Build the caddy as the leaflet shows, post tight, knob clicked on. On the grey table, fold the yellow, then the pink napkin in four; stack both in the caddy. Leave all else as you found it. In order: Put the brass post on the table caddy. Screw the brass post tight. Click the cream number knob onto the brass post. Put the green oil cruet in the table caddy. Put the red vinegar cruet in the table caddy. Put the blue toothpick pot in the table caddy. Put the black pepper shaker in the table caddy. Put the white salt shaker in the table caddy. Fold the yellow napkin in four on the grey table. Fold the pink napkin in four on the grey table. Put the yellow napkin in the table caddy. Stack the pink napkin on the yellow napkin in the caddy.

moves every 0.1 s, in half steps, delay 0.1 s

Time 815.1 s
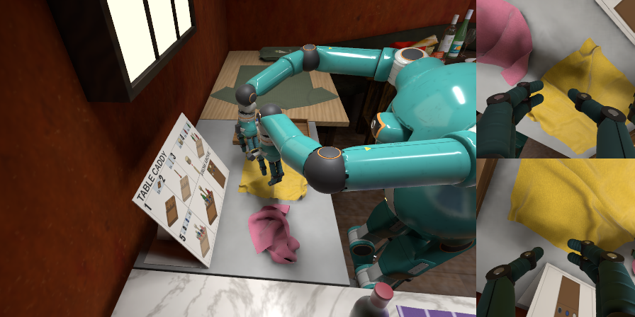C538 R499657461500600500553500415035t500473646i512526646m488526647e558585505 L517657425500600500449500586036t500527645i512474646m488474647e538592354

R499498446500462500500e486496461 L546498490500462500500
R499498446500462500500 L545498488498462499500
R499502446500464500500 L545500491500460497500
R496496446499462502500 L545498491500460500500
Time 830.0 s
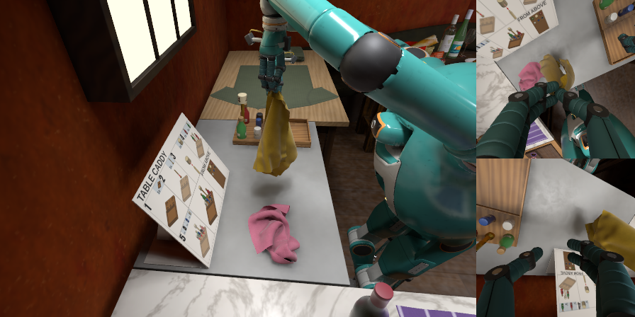C538 R523607481492596474526477406036t500472645i512525646m488526646e588562536 L517577426500600500562500578000t500508645i512497647m488497646e550542364

R518522492481468510500 L510496498500538500500e507486495
R518522492481468510500 L510494498500538500500e509486492
R518522489481468513500t500498500i500503500m500502500 L511494496500538500500e504494493
R516522490483468514500 L510496498501538498500
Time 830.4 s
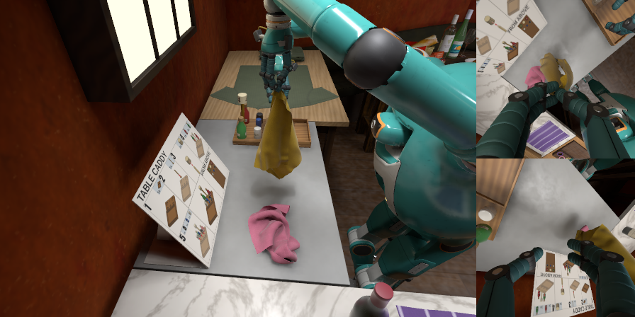C538 R527612479492591459550468419036t500472645i512525646m488526646e593567541 L519576426500600499582500557000t500508645i512497647m488497646e551540363

R515526489483470514500t500499500i500502500 L510496498501538498500
R513524488481474518500 L510494498500538500500e505494491
R513526485480476523500e528514516 L510494498500538500500e511484494
R513526485479476524500 L511494496500538500500
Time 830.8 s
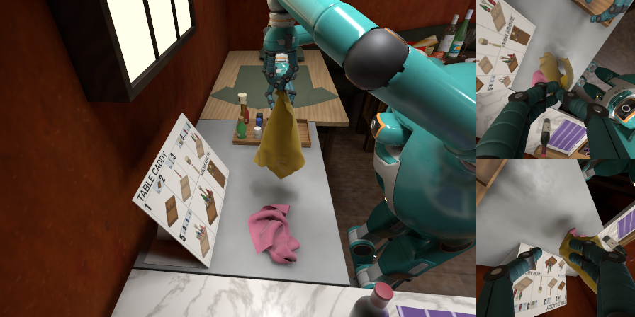C538 R530617476491584446570467437040t500471645i512528647m488528646e598572545 L521575425500600500595500531000t500508645i512497647m488497646e551540362

R512526484481478525500 L511494496502536501500
R510530482481478525500 L508496497500536500500
R510530482481478525500 L508494499500538500500
R510528485481478525500 L508496499500538500500e504492498
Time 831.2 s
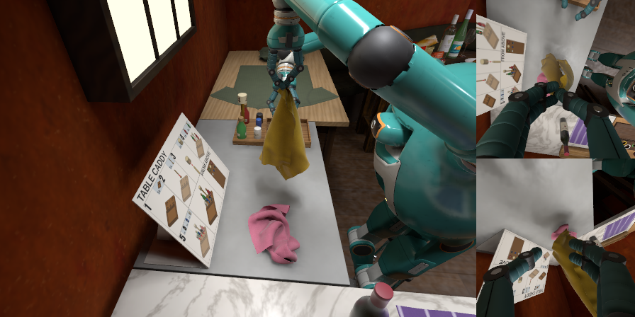C538 R532623472487573433585474455040t500471645i512528647m488528646e604576548 L524574425500600500600500503000t500508645i512497647m488497646e552538360

R510528485481478525500 L510496498500534500500e511484494
R510526482481478525500 L508494497500526500500t500486493e507490495
R510526482481478525500 L507496498500518500500e503496497
R509532484482478524500e505558504 L501504498500510497500
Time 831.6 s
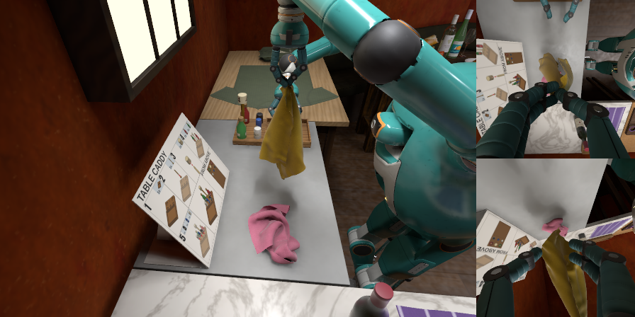C538 R534629468487560421595486473040t500471645i512528647m488528646e607582550 L526573424500600500598500480000t500508645i512497647m488497646e553536359

R506524487482480524500e506564500
R508518488486484519500e505554497 L500496500500500500500
R508516491490488512500e503540497 L500502500
R504508495495494506500
